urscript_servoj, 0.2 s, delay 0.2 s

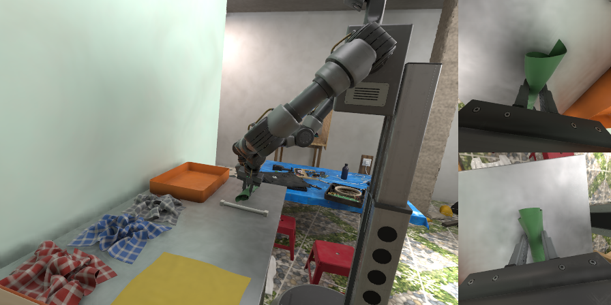R joints 26 -10 -30 52 32 -103 -95, 457 -100 26, -33 -15 -93, -94 -3 34, 27. L joints 41 16 -81 81 -45 -38 36, 446 23 27, 18 -31 -93, 98 3 17, 20. Torso joints 916. Base. Camera 143 1082 452, 35 -91 -21, -92 -38 8
servoj([0.4529, -0.1796, -0.5247, 0.9119, 0.5534, -1.7963, -1.6649]) # right
rq_move(192) # right
servoj([0.7155, 0.2878, -1.4120, 1.4175, -0.7927, -0.6717, 0.6263]) # left
rq_move(209) # left
set_torso([0.916])
set_base([0.000, 0.000, 0.0000])

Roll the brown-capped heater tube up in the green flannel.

servoj([0.4515, -0.1801, -0.5248, 0.9118, 0.5532, -1.7953, -1.6643]) # right
rq_move(198) # right
rq_move(215) # left
set_base([0.000, 0.000, 0.0002])
